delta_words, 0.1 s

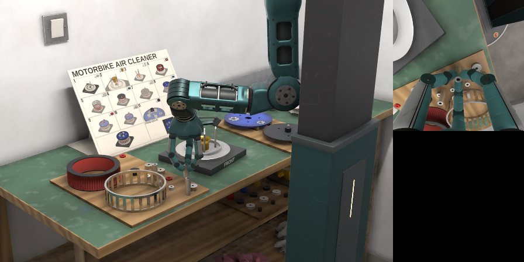R -29 678 1508, 0 100 0, -18 0 -98, 9, tips 0 -13 152, 11 6 152, -12 7 152. Base. Camera 1541, 0 36 93, 100 0 0

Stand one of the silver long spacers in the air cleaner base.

R left 2 up 19 away 17 tipaway 0 close 9t500507496i489494494m511494494
